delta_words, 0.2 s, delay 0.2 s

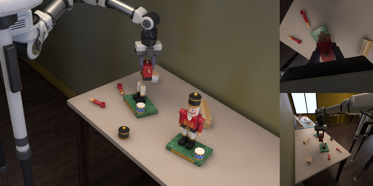R 82 887 1518, 0 100 0, 98 0 20, 39. Base. Camera 1080, 3 56 83, 100 -6 0

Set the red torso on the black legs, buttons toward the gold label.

R left 15 down 10 near 20 ccw 14 close 39 B500500500
